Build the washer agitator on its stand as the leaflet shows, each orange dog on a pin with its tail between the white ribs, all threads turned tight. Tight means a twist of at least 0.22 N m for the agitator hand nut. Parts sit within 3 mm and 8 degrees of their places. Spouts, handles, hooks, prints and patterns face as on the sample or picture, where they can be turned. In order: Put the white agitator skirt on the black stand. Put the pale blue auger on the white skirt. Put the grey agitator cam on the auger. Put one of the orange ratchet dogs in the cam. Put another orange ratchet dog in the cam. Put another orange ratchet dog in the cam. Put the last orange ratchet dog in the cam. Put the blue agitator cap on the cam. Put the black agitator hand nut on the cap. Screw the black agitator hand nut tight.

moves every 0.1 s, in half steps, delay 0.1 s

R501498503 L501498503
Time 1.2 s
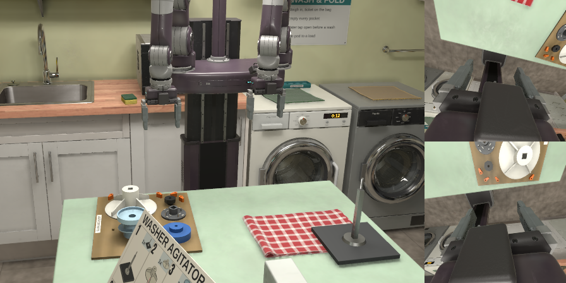C520 R463629644500600501404500474094e466505665 L548621653500600500404500473094e554503687

B501500494
B504500479
B507499461
B510499448
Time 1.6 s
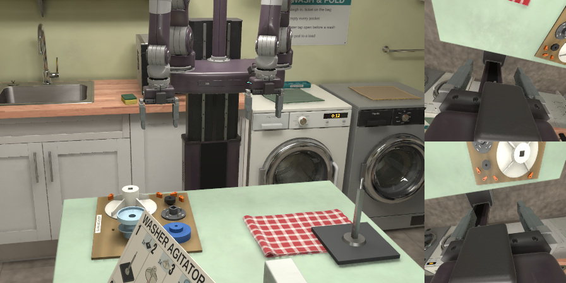C520 R459629646500600501402500479094e463505666 L544621650500600500402500478094e552503684

B510498445
B509499452
B506499468
hold
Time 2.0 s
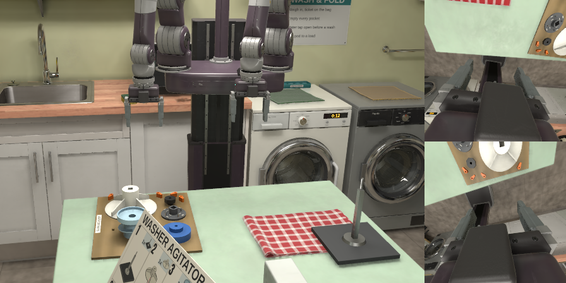C520 R448629649500600501400501491094e456505669 L533622643501600501400501491094e546503676

B500500498
B500500499
B500500496
B501500494
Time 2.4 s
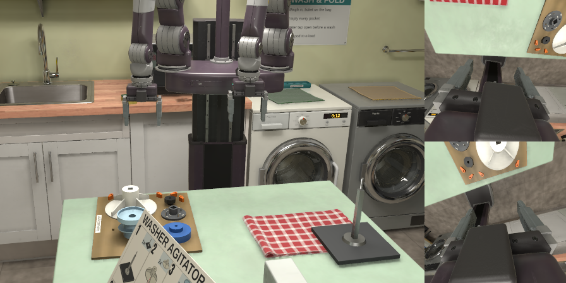C520 R447629651500600500400500493094e454505670 L532621643500600500400500493094e545503675

B501500493
B502500491
B502500490
B502500488
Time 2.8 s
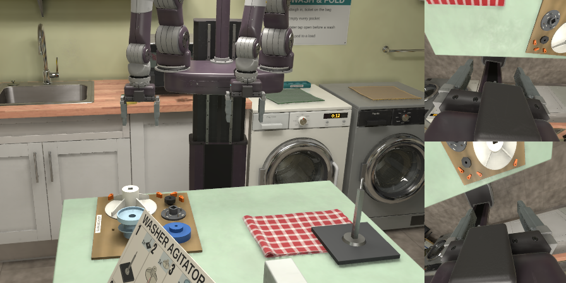C520 R445629651500600501400500495094e453505671 L530621642500600500400500495094e544503674

B502499487
B503499486
B503500485
B503500484
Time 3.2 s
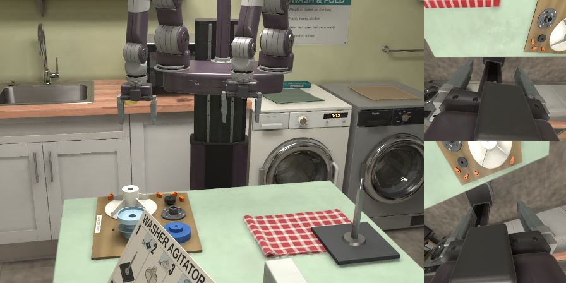C520 R442629653500600501400500499094e451505672 L527621641500600500400500498094e542503672

B503500484
B503500483
B503500482
B503499482
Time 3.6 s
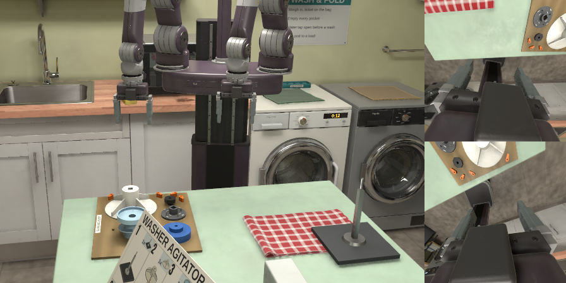C520 R438629655500600501400500505094e448505675 L522621638500600500400500504094e538503669

B504499482
B504500482
B503500481
B503500481
